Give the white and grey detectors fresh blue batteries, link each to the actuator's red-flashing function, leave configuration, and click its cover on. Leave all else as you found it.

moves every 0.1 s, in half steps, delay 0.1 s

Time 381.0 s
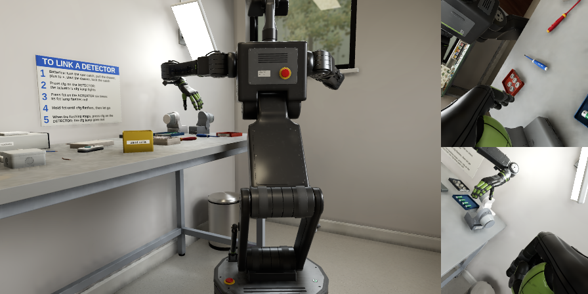C507 R566469724472596508408471526000t521544581i517548624m506543574r490540566l478538560e645460663 L454494706517597515434500576096t527506625i521393624m504391625r488392622l472396602e434449646

Lt551418468i505465475m501467487r497477489l493490493
Lt512413453i505472477m501469484r496474484l490482485
Lt484437463i503484484m501478484r497478483l491484485
Li501496496m500491491r498490492l495492492
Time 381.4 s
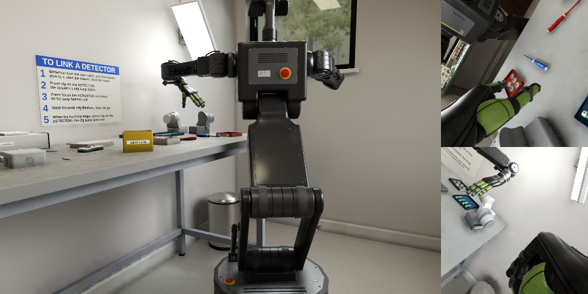C507 R566469724472596508408471526000t521544581i517548624m506543574r490540566l478538560e645460663 L454494706517597515434500576037t570408581i526360601m504353608r483362605l463381590e434449646

Lt489491495i499501501m500499499l498497497
Lt495506506i493526520m499527517r500512510l499501501
Lt493521512i490559528m499573516r503552519l502524514
Lt484534511i493579520m501597480r506590495l511564509
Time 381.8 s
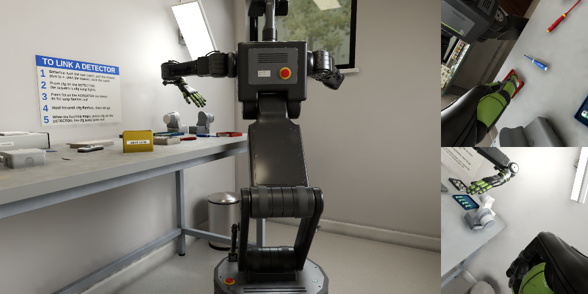C507 R566469724472596508408471526000t521544581i518548624m506543574r490540566l478538560e645460663 L454494706517597515434500576007t556406583i520385620m503383623r484378615l461385594e434449646

Lt472543501i497562506m503573453r506583456l516576479
Lt471538494m502531456r504545447l512552457
Lt482523494i500510498l508518467
Lt491511498i500504499m500501494l503502488
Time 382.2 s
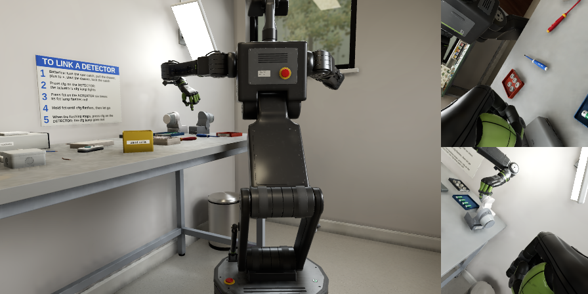C507 R566469724472596508408471526000t521544581i518548624m506543574r490540566l478538560e645460663 L454494706517597515434500576000t528450584i516445626m506456577r490460572l477461568e434449646

Lt496503498r500499497l501500495
R517500498497508497500 L518498496496494496500t497502498i501505498
R544506497494524494500 L543498492490486493500
R571510496492540489500 L575500489483476486500l500500499
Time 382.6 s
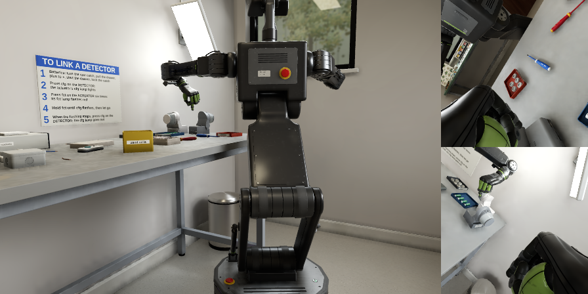C507 R568470724474596508409473531000t521544581i517548624m506543574r490540566l478538560e646460663 L457494705519597513432503573000t521455581i517451625m506456574r490460566l478461560e435449646

R592514495489550486500 L602500485478466480500i500503499e496516496
R600516498488556484500 L614500483475460477500e492520489
R602518496486558483500 L618502481474458475500e490522487
R602518496486560486500 L619504483472456474500e490526484
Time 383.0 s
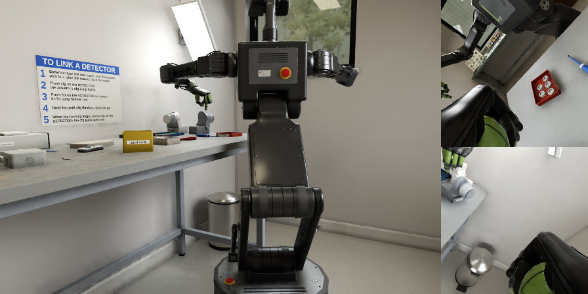C507 R592475723490599506429489570000t521544581i517548624m506543574r490540566l478538560e661456652 L483495701532595501417528548000t521456580i518454623m506456574r490459566l478461560e432454643

R602518499487560490500 L619504483471456473500e492524486
R605518499489558497500 L608512482474460475500e493524487
R606518498491558503500 L591528485479468481500e499542490
R609520495494560508500 L561538489488478487500e503552492
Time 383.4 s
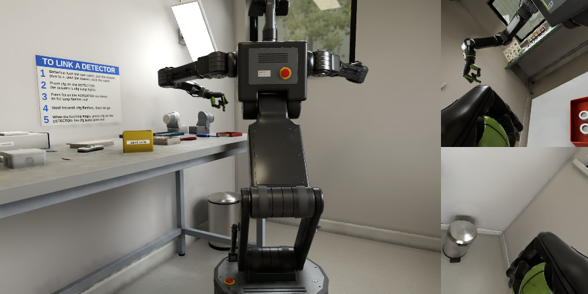C507 R612478723494600501462497593000t521544581i517548624m506543574r490540566l478538560e668455645 L504497698546588495413547518000t521456580i518455623m506456574r490459566l478461560e431458641

R606520495495560513500 L528542495493488493500e506544494
R606518495497560514500 L509532497
R605518497500560514500 L500514497
R591516496500552514500
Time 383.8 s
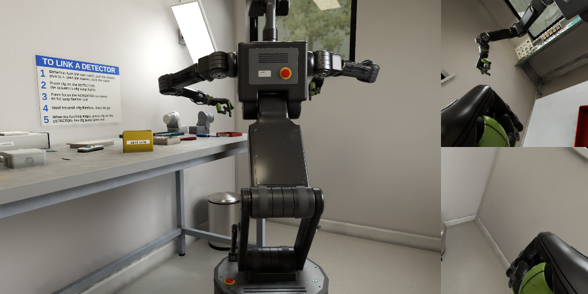C507 R635483722485599503508498600000t521544581i518548624m506543574r490540566l478538560e675455633 L511505697551586494415551509000t521456580i518455623m506456574r490459566l478461560e432466639

R569512494498538510500
R541506497498522504500
R516500499501510501500
hold
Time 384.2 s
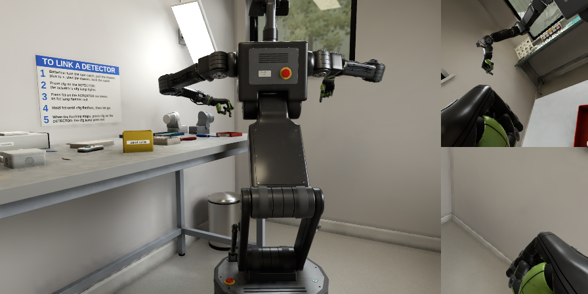C507 R649486722480598507532500595000t521544581i517548624m506543574r490540566l478538560e679456626 L511505697551586494415551509000t521456580i518455623m506456574r490459566l478461560e432466639

hold
hold
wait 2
R496498498 L497498500
hold
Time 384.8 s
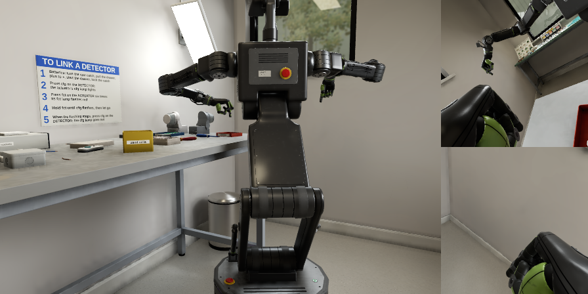C507 R648486722480598507533500594000t521544581i517548624m506543574r490540566l478538560e679456626 L510505697551586494415551509000t521456580i518455623m506456574r490459566l478461560e432466639

hold
hold
B500500503
B499501509
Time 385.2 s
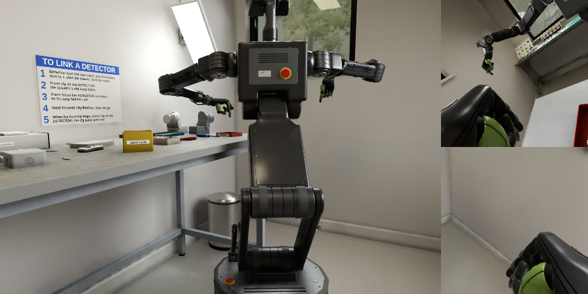C507 R648486723480598507533500595000t521544581i518548624m506543574r490540566l478538560e679456626 L510505697551586494415551509000t521456580i518455623m506456574r490459566l478461560e432466639

B499502518
R496496496 B498503528
B498504537
B497505545
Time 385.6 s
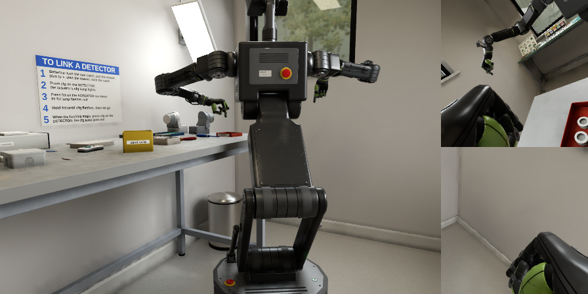C507 R638486728479598506526500596000t521544581i518548624m506543574r490540566l478538560e676456632 L502505693551586497414551503000t521456580i518455623m506456574r490459566l478461560e428466633

B497505552
L497498497 B496506558
B496507565
B495507569
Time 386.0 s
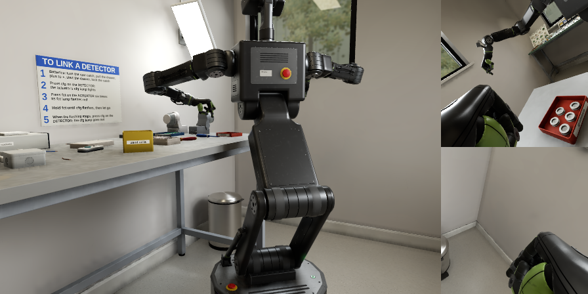C507 R606486740479598502507500600000t521544581i517548624m506543574r490540566l478538560e660456655 L479505680551586507415551487000t521456580i518455623m506456574r490459566l478461560e418466604

B495507574
B495508576
B495508579
B495508580
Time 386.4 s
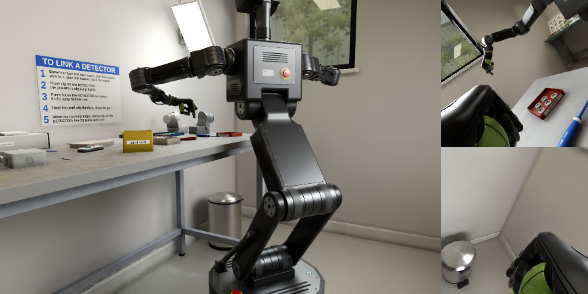C507 R570486746479598497487500599000t521544581i517548624m506543574r490540566l478538560e644456671 L458505661548586518420551470000t521456580i518455623m506456574r490459566l478461560e415466579

B494508580
B494508578
R501496499500500500500 B495508576
B496507573
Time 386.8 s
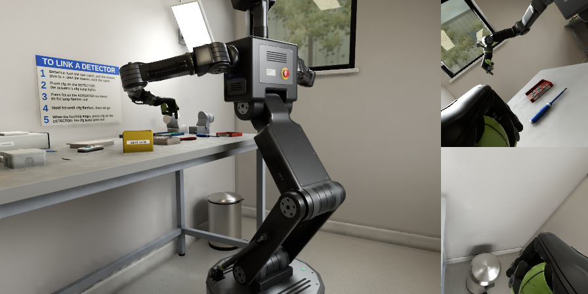C507 R522485742481598492460500592000t521544581i518548624m506543574r490540566l478538560e610456692 L438505630542586530431551449000t521456580i518455623m506456574r490459566l478461560e419466535

B495507569
R501500499 B496507564
B496506557
B497505550
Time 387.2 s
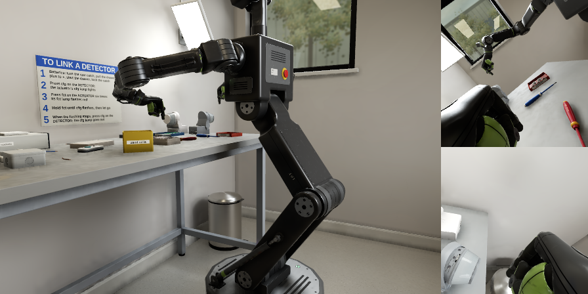C507 R492486733482598488445500583000t521544581i517548624m506543574r490540566l478538560e590456698 L429505608536586537441551438000t521456580i518455623m506456574r490459566l478461560e426466514

B497504543
B498504535
B498503525
B499502516
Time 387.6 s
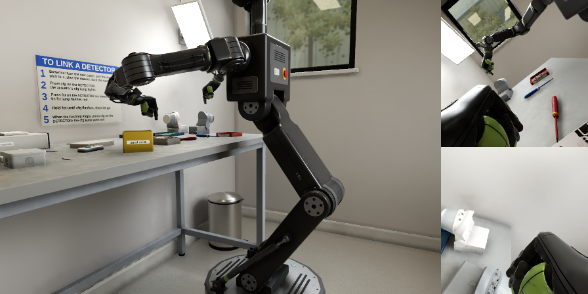C507 R472486723484598486434500575000t521544581i517548624m506543574r490540566l478538560e570456701 L425505590530586541450551430000t521456580i518455623m506456574r490459566l478461560e436466494

B500500507
hold
hold
hold
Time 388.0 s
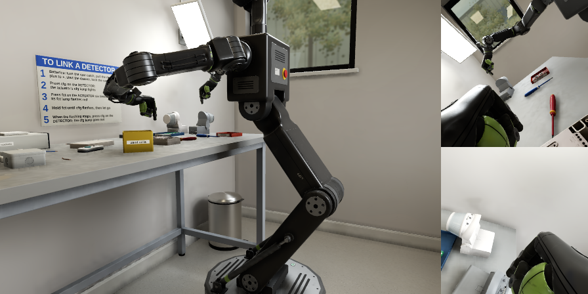C507 R470486722484598486433500575000t521544581i517548624m506543574r490540566l478538560e569456702 L425505589530586542451551430000t521456580i518455623m506456574r490459566l478461560e437466492

hold
hold
R513510502500502500500 L504514502
R521522505 L507530504
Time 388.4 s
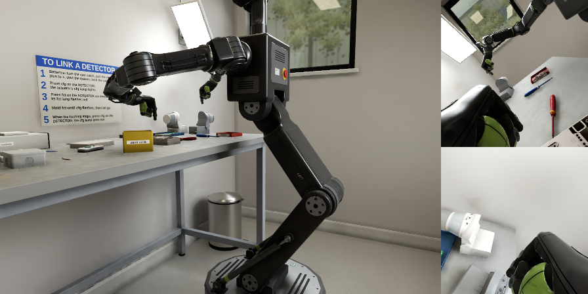C507 R470486722484598486433500575000t521544581i517548624m506543574r490540566l478538560e569456702 L425505589530586542451551430000t521456580i518455623m506456574r490459566l478461560e437466493

R517518503500502500500 L508534506501502501500
R507504502 L506528506
L503516503
L501504499
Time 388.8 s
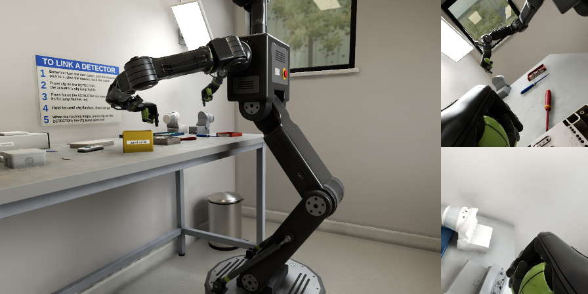C507 R473489723484598486435500576000t521544581i517548624m506543574r490540566l478538560e572456701 L426512591530586542450551431000t521456580i518455623m506456574r490459566l478461560e437470495

hold
hold
R506508492
R509520486501498499500
R509520486
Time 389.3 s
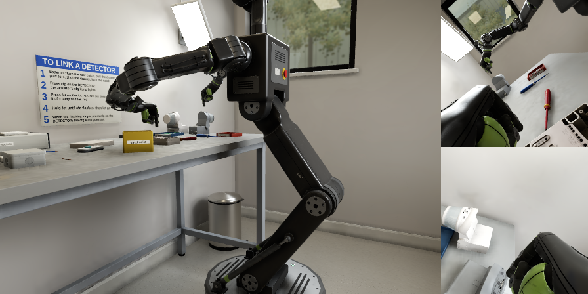C507 R473490722484598486434500576000t521544581i517548624m506543574r490540566l478538560e572456701 L426512591530586542450551431000t521456580i518455623m506456574r490459566l478461560e437470494

R506516492501498501500
R504514496
R501510499
R501510501
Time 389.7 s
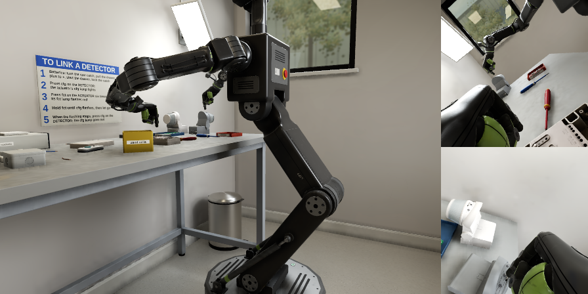C507 R474495721484598487433499575000t521544581i518548624m506543574r490540566l478538560e574457701 L426512591530586542450551431000t521456580i518455623m506456574r490459566l478461560e437470494

R500510500
R501506499
hold
hold
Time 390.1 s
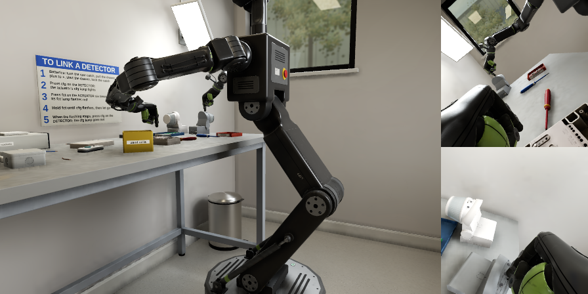C507 R474497721484598487433499575000t521544581i517548624m506543574r490540566l478538560e575457701 L426512591530586542450551431000t521456580i518455623m506456574r490459566l478461560e437470494

hold
R501500499
R500504500
hold
hold
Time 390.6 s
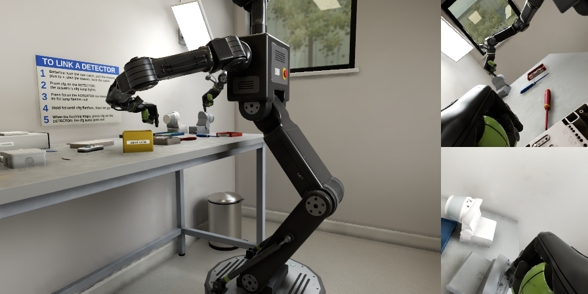C507 R474498721484598487433499575000t521544581i518546624m506543574r490540566l478538560e574457701 L426512591530586542450551431000t521456580i518455623m506456574r490459566l478461560e437470494

hold
R501504499
R500506497
R500508494
R499508493
R495508491
R495506491
R499488496i499502501
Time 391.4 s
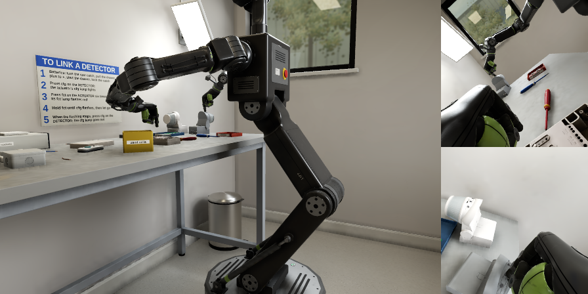C507 R473498721484598487433499575000t521544581i518546624m506543574r490540566l478538560e574458701 L426512591530586542450551431000t521456580i518455623m506456574r490459566l478461560e437470495

R503470500
R506454506500500500500
R505454509
R504470504
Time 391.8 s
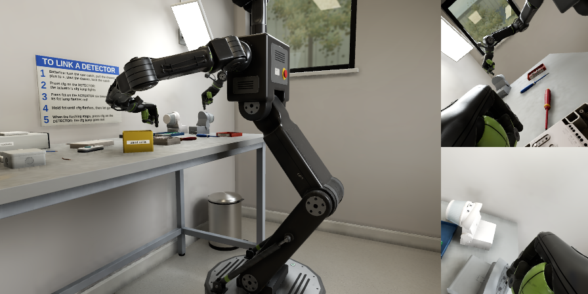C507 R473493721485598487433500575000t521544581i517548625m506543574r490540566l478538560e573457701 L426512591530586542450551431000t521456580i518455623m506456574r490459566l478461560e437470494

hold
R501496499
hold
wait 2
L500512494
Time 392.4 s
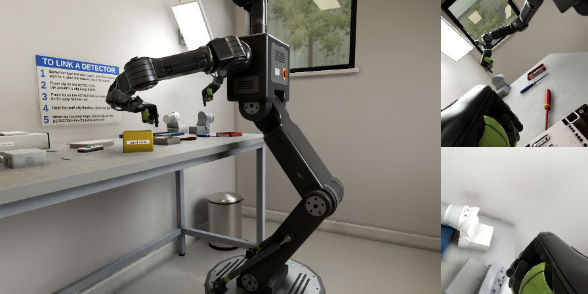C507 R474489722485598487433500575000t521544581i517548625m506543574r490540566l478538560e573456701 L426512591530586542450551431000t521456580i518455623m506456574r490459566l478461560e437470494

L499526490
L497530489
L497526489500502500500
L499514493
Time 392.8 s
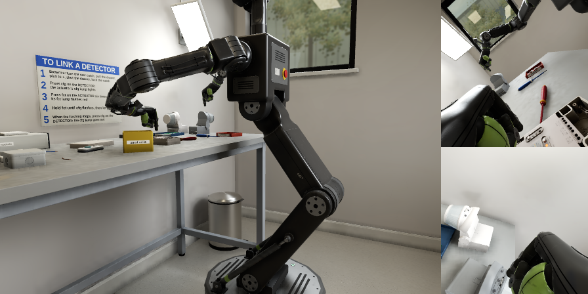C507 R474489722484598487433500575000t521544581i517548625m506543574r490540566l478538560e573456701 L425517589530586542450552431000t521456580i518455623m506456574r490459566l478461560e438472495

hold
R501498499 L501498499
hold
L501502499
L501522499
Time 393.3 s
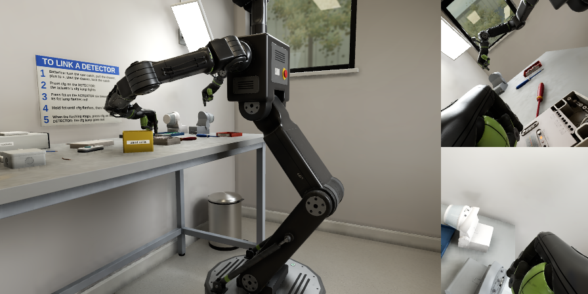C507 R474489722484598487433500575000t521544581i517548625m506543574r490540566l478538560e573456701 L425519589530586542449552431000t521456580i518455623m506456574r490459566l478461560e438473495

L503538497
L503528497
L503518497
L503498500497500500500i500499500
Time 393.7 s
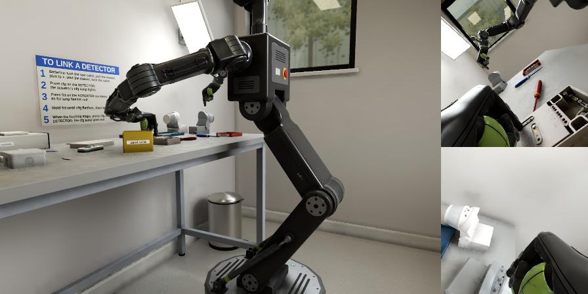C507 R474489722484598487433499575000t521544581i517548625m506543574r490540566l478538560e573456701 L425522588530585543449552432000t521456580i517453624m506456574r490459566l478461560e438475496

L503478500
L503476500i500499501
L501490499i500501500
L503518497
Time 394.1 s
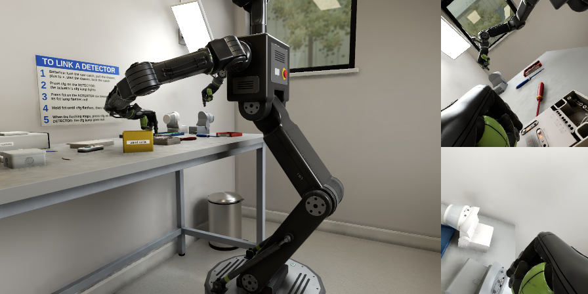C507 R474489722485598487433500575000t521544581i517548625m506543574r490540566l478538560e573456701 L425520589531586541449551431000t521456580i517452624m506456574r490459566l478461560e438474495

L503538497i500499500
L501528499i500499501
L501518499
L503496500i499498501
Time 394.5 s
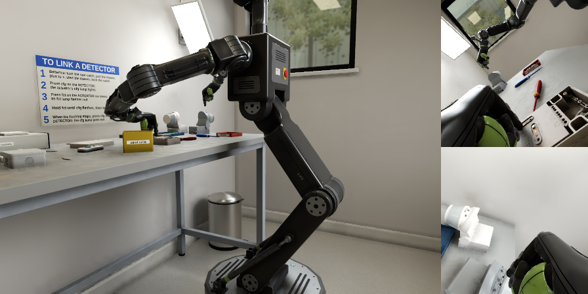C507 R474489722484598487433499575000t521544581i517548625m506543574r490540566l478538560e573456701 L425522588531585542450552431000t521456580i517452624m506456574r490459566l478461560e438476496

L504478502i500499500
L503476503i499500500
L501488499i500501500
L503516497
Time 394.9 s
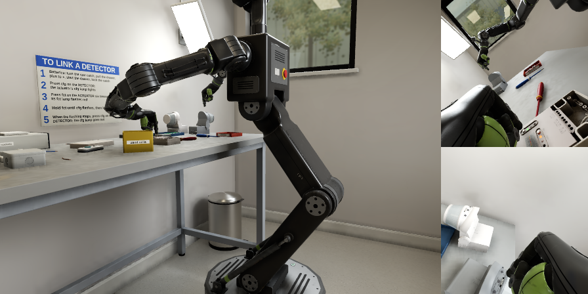C507 R474490722485598486433500575000t521544581i517548625m506543574r490540566l478538560e573456701 L425520589531586541449551431000t521456580i517451625m506456574r490459566l478461560e438474495

L502538496
L500528497
L500514497
L501494499
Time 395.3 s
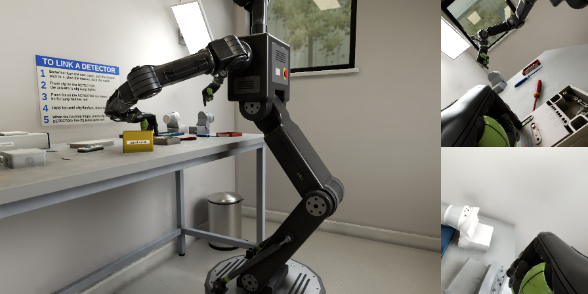C507 R474489722484598487433500575000t521544581i517548625m506543574r490540566l478538560e573456701 L425523589531585542450552431000t521456580i517449625m506456574r490459566l478461560e439476496

L501474499i501503499
L501474499i501503499
L503490497i500501500
L503518497
